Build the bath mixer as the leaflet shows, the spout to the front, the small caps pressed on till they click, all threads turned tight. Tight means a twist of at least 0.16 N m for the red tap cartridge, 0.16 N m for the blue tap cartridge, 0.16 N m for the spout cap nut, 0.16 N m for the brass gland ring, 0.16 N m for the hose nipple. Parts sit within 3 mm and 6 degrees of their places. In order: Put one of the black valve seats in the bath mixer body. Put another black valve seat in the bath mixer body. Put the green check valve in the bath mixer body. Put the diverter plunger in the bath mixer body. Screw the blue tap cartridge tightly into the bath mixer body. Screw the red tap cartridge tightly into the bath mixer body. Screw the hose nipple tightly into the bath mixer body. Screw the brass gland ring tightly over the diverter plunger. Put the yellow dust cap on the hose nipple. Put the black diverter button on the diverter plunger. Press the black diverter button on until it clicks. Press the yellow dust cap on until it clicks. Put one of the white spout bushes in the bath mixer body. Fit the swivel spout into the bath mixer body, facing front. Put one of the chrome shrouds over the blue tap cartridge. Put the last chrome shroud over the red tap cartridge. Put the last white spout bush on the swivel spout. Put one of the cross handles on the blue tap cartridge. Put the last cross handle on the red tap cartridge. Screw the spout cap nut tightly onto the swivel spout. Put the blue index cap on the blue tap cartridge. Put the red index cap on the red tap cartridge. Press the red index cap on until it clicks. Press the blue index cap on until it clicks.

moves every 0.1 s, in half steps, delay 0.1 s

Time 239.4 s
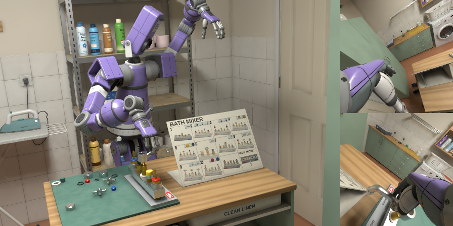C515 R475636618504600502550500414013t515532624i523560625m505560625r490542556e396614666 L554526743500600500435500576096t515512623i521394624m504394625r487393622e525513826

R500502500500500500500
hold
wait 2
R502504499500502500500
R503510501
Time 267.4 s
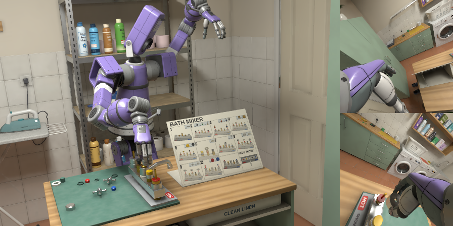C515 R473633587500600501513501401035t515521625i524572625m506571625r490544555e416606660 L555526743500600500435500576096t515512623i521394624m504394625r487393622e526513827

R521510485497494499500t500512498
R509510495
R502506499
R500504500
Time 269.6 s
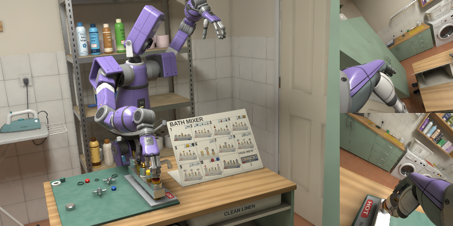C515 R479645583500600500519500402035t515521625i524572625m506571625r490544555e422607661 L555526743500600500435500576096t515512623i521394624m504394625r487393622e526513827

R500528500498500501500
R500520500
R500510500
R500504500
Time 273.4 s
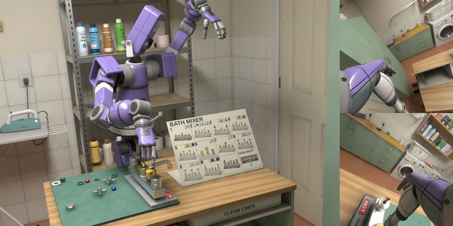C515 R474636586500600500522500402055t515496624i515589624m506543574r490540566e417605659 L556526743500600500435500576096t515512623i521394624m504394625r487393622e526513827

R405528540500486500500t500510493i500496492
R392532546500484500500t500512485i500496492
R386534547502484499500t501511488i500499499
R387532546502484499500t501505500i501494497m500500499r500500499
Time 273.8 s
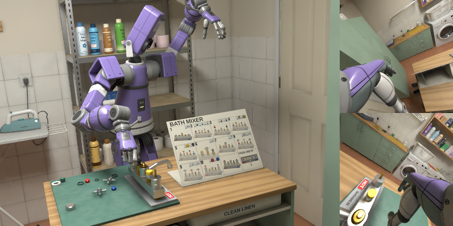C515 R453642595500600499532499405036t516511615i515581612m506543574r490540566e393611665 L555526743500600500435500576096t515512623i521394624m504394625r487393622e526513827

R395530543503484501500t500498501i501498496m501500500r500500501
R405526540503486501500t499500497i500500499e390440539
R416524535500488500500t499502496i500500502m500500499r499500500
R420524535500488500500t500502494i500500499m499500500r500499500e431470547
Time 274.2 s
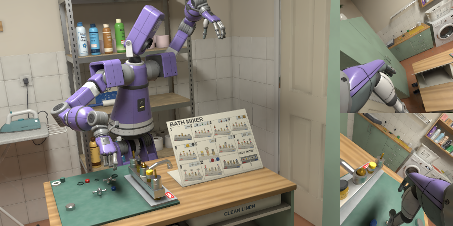C515 R431648604500600500542500409033t516513612i516579610m507543574r490540566e366603675 L555526743500600500435500576096t515512623i521394624m504394625r487393622e526513827

R420526538503488501500t500500502i500497498r500500499e448512565
R409528539503486501500t500499498i500501498m500500501r501500500e453524576
R396528541500486500500t500502499i500499500m501500500
R386536547501484502500t500499498i500501499
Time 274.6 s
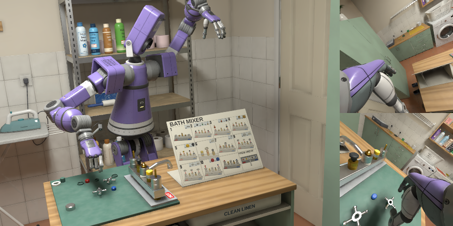C515 R412653613501600500552500414032t515514610i516578609m506543574r490540566e353602688 L555526743500600500435500576096t515512623i521394624m504394625r487393622e526513827

R387532546501484502500t500500501i500499499
R384534548501484502500t500499499i500501499
R387532546501484502500r499500500
R387532546501484502500
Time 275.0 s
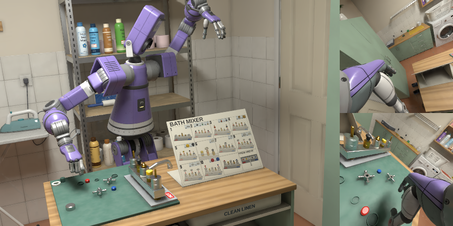C515 R387661623501600500561500421031t515515609i516578608m507543574r491540566e345605708 L555526743500600500435500576096t515512623i521394624m504394625r487393622e526513827

R394532544501484502500
R406528542501484502500
R427522531501488502500
R452516520498492501500
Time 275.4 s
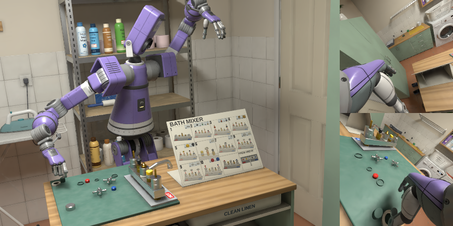C515 R365667633500600501570500428032t516515608i516579608m507543574r490540566e343606719 L555526743500600500435500576096t515512623i521394624m504394625r487393622e526513827

R470510512
R484504508501498502500
R494500501
hold
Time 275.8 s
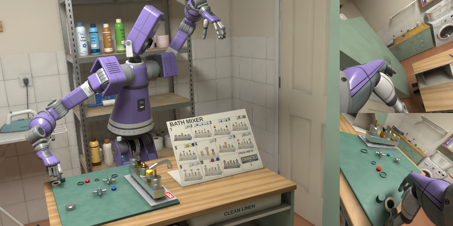C515 R359669636500600500572500430032t516515608i516579608m507543574r490540566e343607722 L555526743500600500435500576096t515512623i521394624m504394625r487393622e526513827

R500502500
hold
R500500500
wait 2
R500504500500506500500
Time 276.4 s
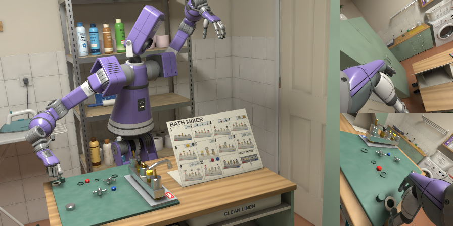C515 R359669636500600500572500430032t516515608i516579608m507543574r490540566e343607722 L555526743500600500435500576096t515512623i521394624m504394625r487393622e526513827

R500508500500512500500
R499514503500518500500
R499520503500520500500
R499528503499516498500
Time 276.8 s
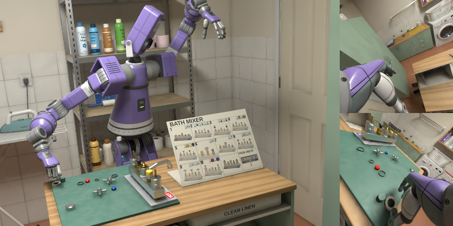C515 R359670636500600500566500425032t516515608i516579608m507543574r490540566e343608723 L555526743500600500435500576096t515512623i521394624m504394625r487393622e526513827

R500532500499512498500
R500528500
R500518500t500503498i500497499
R500508500t501505498i501495499
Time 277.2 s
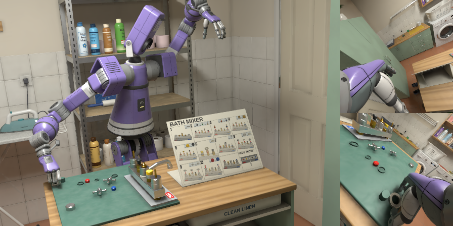C515 R359677636501600500559500419032t516515608i516579608m507543574r490540566e345611725 L555526743500600500435500576096t515512623i521394624m504394625r487393622e526513827

R500504500
Rt501505500i501495500
Ri500495500
Rt500503500
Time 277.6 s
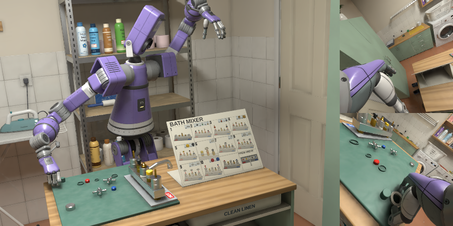C515 R359678636500600500559500419024t516520606i517574607m507543574r490540566e345611725 L555526743500600500435500576096t515512623i521394624m504394625r487393622e526513827

Rt500499500i500499500
Rt500501499i501498499m500500498r500500499
Rt500503499i501497499m500500497r500500497
Rm500500497
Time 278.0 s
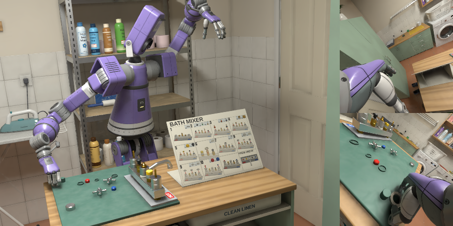C515 R359678636500600500559500419022t517520606i517571607m507544573r490540565e345611725 L555526743500600500435500576096t515512623i521394624m504394625r487393622e526513827

Rt500505499i500495499m500500497r500500497
Rm500500497r500500497
Ri500495499m500500497
Rm500500497r500501497
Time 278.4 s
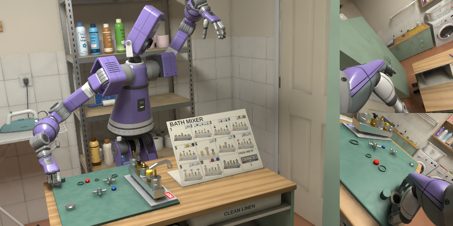C515 R359678636500600500559500419021t516522606i517571607m507544569r490540561e345611725 L555526743500600500435500576096t515512623i521394624m504394625r487393622e526513827

Rm500500497r500501497
hold
Ri501494498m500500497r500501497
hold
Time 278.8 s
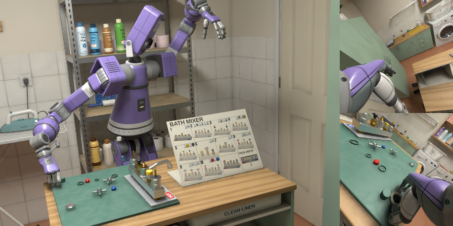C515 R359678636500600500559500419021t516522606i517571608m507544566r490541558e345611725 L555526743500600500435500576096t515512623i521394624m504394625r487393622e526513827

R500496500
R500488500m500501498r500501499
R502474499
R506460499
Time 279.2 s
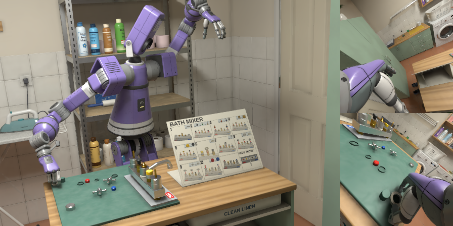C515 R359676636500600500559500419021t517522607i517571608m507544563r490542556e345611725 L555526743500600500435500576096t515512623i521394624m504394625r487393622e526513827

R526450496500504500500
R550446493501510502500
R572452491501512502500
R584462488500514500500
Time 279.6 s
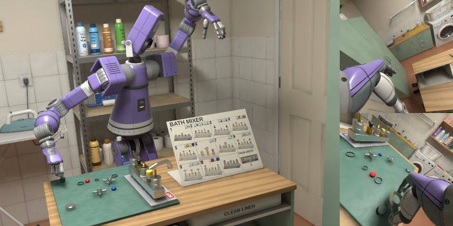C515 R367665635499600500555501416021t517522607i517571608m507545562r490543556e343607726 L555526743500600500435500576096t515512623i521394624m504394625r487393622e526513827

R590466487499514498500
R590466487499514498500
R590466487500516500500
R590464487502516499500
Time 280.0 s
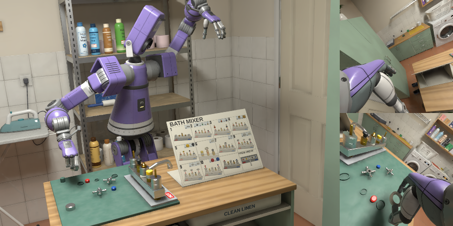C515 R386658632499600500546500411021t517522607i517571608m507545562r490543556e343607721 L555526743500600500435500576096t515512623i521394624m504394625r487393622e526513827

R590464487501516497500
R590464487499516498500
R591464488500514500500e524496424
R591466488500514500500e526486416
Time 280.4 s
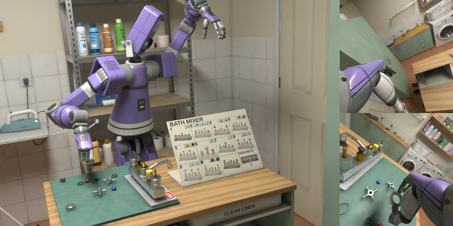C515 R406650629500600500535500406021t517522607i517571608m507545562r490543556e347609709 L555526743500600500435500576096t515512623i521394624m504394625r487393622e526513827

R586468487501514497500
R581468487501514497500
R567472491500512500500
R550480493500510500500
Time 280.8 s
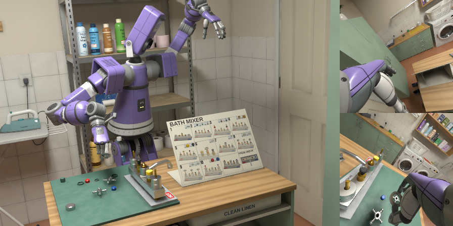C515 R424643626500600500525500403021t517522607i517571608m507545562r490543556e353606691 L555526743500600500435500576096t515512623i521394624m504394625r487393622e526513827

R532486494
R518492496500502500500
R511496498500502500500
R504498500
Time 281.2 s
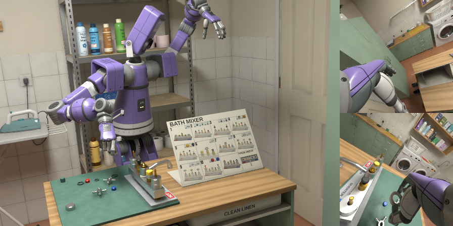C515 R431640625499600500521500402021t517522607i517571608m507545562r490543556e358602682 L555526743500600500435500576096t515512623i521394624m504394625r487393622e526513826

R503500501
hold
hold
hold
B499498500
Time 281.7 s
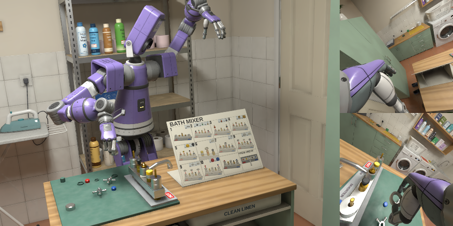C515 R431640625499600500520500402021t517522607i517571608m507545562r490543556e359603681 L555526743500600500435500576096t515512623i521394624m504394625r487393622e526513827

B496491500
B493483501
B491477501
B490474501
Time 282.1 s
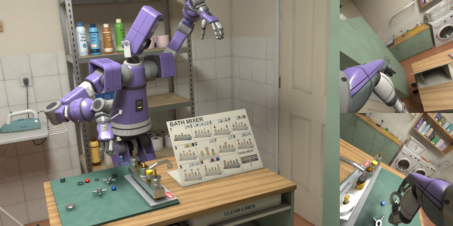C515 R427640623499600500521500402021t517522607i517571608m507545562r490543556e355603680 L551526742500600500434500576096t515512623i521394624m504394625r487393622e522513825

B491475500
B493480500
B496489500
hold
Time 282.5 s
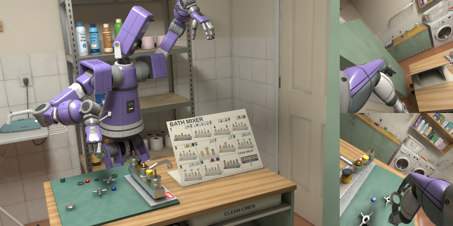C515 R416640619500600500521500402021t517522607i517571608m507545562r490543556e345603676 L540526738500600500434500575096t515512623i521394624m504394625r487393622e512513822

hold
hold
hold
hold
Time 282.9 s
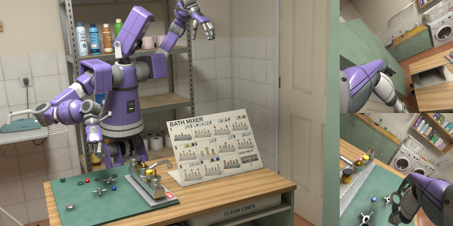C515 R417640619499600500521500402021t517522607i517571608m507545562r490543556e344603676 L541526738500600500434500575096t515512623i521394624m504394625r487393622e511513821

hold
hold
hold
R513492499500502500500
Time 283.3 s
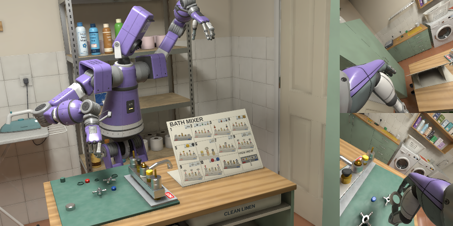C515 R417640619499600500521500402021t517522607i517571608m507545562r490543556e344603676 L541526738500600500434500575096t515512623i521394624m504394625r487393622e511513821

R528488497500506500500
R551492492500510500500
R571500489500512500500
R586506487500514500500
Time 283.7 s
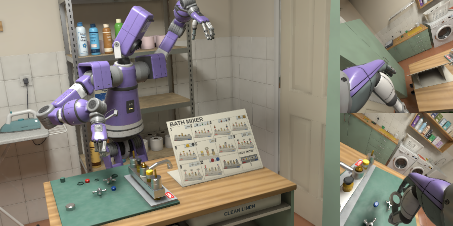C515 R425638618499600500515500401021t517522607i517571608m507545562r490543556e350604671 L540526738500600500434500575096t515512623i521394624m504394625r487393622e511513821

R597510485499516498500
R599510486499516498500
R596510488499514498500
R593512487500514500500
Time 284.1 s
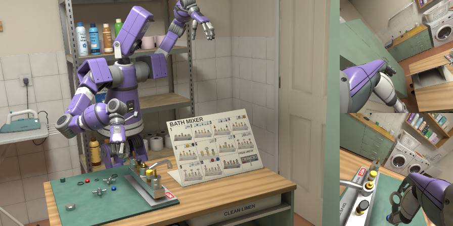C515 R446641615500600500504500400021t517522607i517571608m507545562r490543556e373615664 L540526738500600500434500575096t515512623i521394624m504394625r487393622e511513821

R586514487500514500500
R570514492497512499500
R546514495497508499500
R526514496
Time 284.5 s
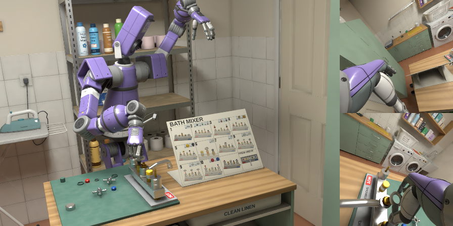C515 R463644612500600500494500400021t517522607i517571608m507545562r490543556e395619662 L541526738500600500434500575096t515512623i521394624m504394625r487393622e511513821

R511512498
R502506499
R500504500
hold
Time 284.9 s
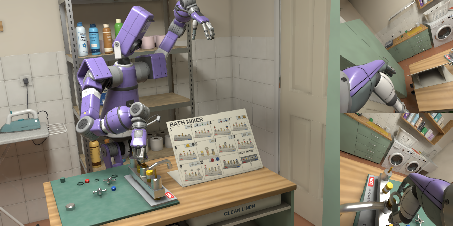C515 R465645612500600500493500400021t517522607i517571608m507545562r490543556e398619662 L540526738500600500434500575096t515512623i521394624m504394625r487393622e511513821

hold
hold
R498506501
R498512501
R498520501
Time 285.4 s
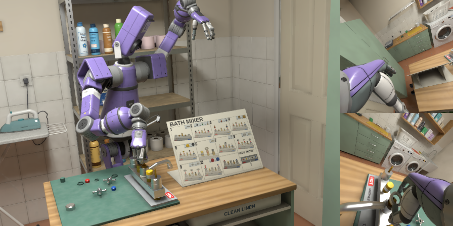C515 R465647612500600500493500400021t517522607i517571608m507545562r490543556e398619663 L540526738500600500434500575096t515512623i521394624m504394625r487393622e511513821

R498524501
R500522500
R500514500
R500508500
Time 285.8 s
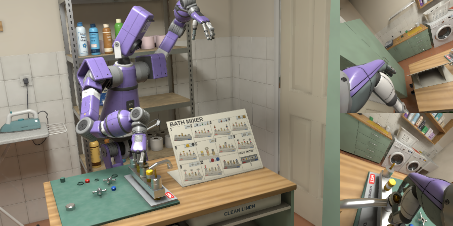C515 R465651612500600500493500400021t517522607i517571608m507545562r490543556e397621664 L540526738500600500434500575096t515512623i521394624m504394625r487393622e511513821

R500504500
hold
hold
R500502500502502499500
hold
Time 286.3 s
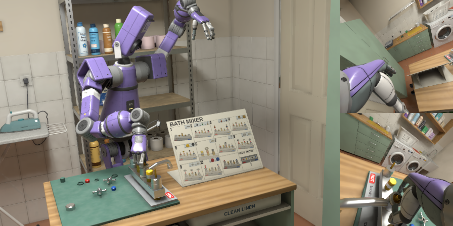C515 R465652612500600500493500400021t517522607i517571608m507545562r490543556e397621664 L540526738500600500434500575096t515512623i521394624m504394625r487393622e511513821

R500502500
hold
hold
R500500500501498502500t500502499i500497499
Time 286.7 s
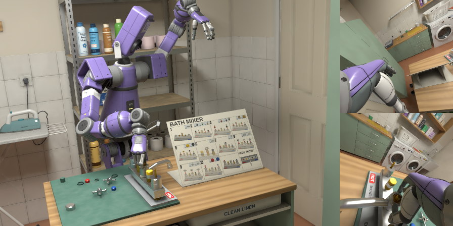C515 R465652612500600500492500400021t517522607i517571607m507545562r490543556e397622664 L540526738500600500434500575096t515512623i521394624m504394625r487393622e511513821

Rt500500499i500499500
Rt500499500i500501500
Rt500498500i500502500
R500496500t500497500i500502500
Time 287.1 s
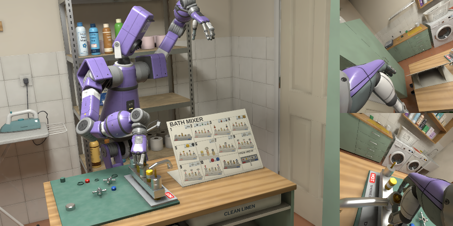C515 R465652612500600501493501400022t517521606i517572608m507545562r490543556e398621664 L540526738500600500434500575096t515512623i521394624m504394625r487393622e511513821

R500492500498502501500t499497500i500503500
R500482500t499495501i499506500m500499504r500499504
R501474502500500500500m500499506r500498506
R495460503500496500500i499503501r501497507
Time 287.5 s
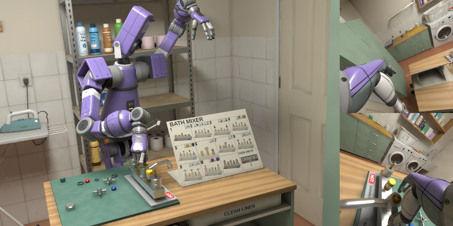C515 R465650612499600500492500400028t516517607i516575608m507544563r490543556e398621664 L540526738500600500434500575096t515512623i521394624m504394625r487393622e511513821

R483454506500490500500t500504499i500496500m499500509r500499507
R454480517500476500500t501505499e431490495
R429516530500464500500r500500503e384494510
R418542534502458499500t500503500m500500501
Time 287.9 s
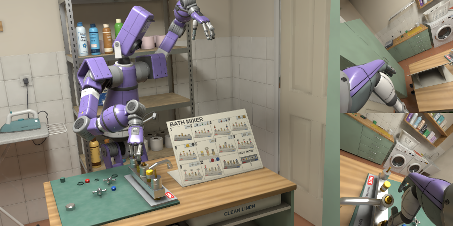C515 R460643614499600500502500400026t516518607i516575608m506543573r490540565e391619662 L541526738500600500434500575096t515512623i521394624m504394625r487393622e511513821

R418556534502456499500i500498499m500500499r500500499
R418562534500458500500t500500499i500498500m501500500r500501500
R419562536500458500500t500499500i500499500r500501500
R420560535500458500500t500501499i500497499m500500499r500500499
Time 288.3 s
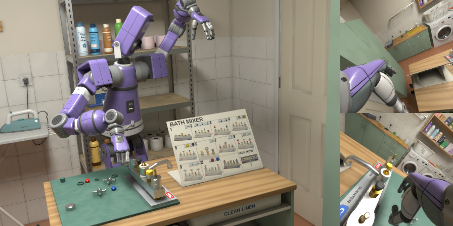C515 R442654622499600499534500406022t516521606i517573607m506543574r490540565e362614669 L540526738500600500434500576096t515512623i521394624m504394625r487393622e511513821

R429554530502462499500t500503500i500498500m499500500r500499500
R442544524502468499500t500501500i500498500
R458532519500478500500t501501501i500500501m500500501
R474520511500486500500
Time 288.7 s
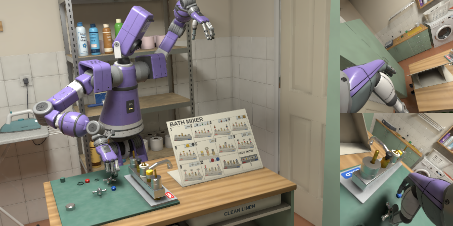C515 R426666629500600499559500419020t516522606i517571607m506543574r490540566e343598674 L540526738500600500434500575096t515512623i521394624m504394625r487393622e511513821

R487512506503492501500
R494506501
R497502502500500500500
R498500501
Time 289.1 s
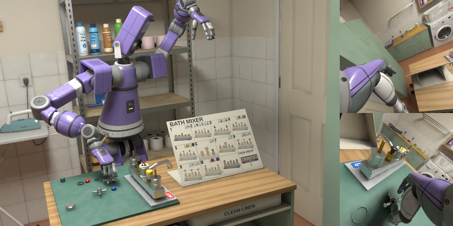C515 R423669630499600500565500424020t517522607i517571608m506544574r490540566e341593674 L540526738500600500434500575096t515512623i521394624m504394625r487393622e511513821

R500500500
hold
hold
hold
R500518500
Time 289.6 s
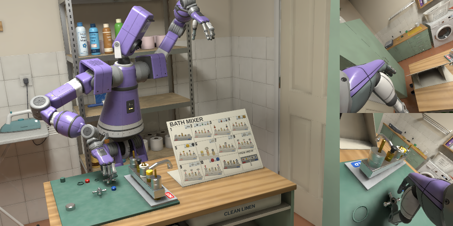C515 R422669631500600500565500424020t517522607i517571608m506544574r490540566e341593674 L540526738500600500434500575096t515512623i521394624m504394625r487393622e511513821

R500534500
R500532500
R500520500t500503500i500497500
R500510500t500505500i500495500
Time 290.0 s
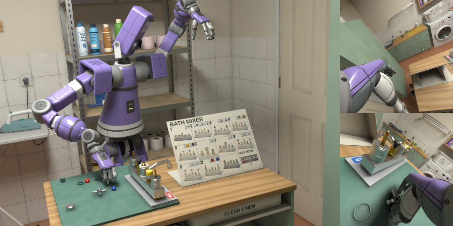C515 R422675631500600500565500424020t517522607i517571608m506544574r490540566e342598676 L540526738500600500434500575096t515512623i521394624m504394625r487393622e511513821

R500504500
Ri500495500
Rt500502500i500495500
Ri501495500
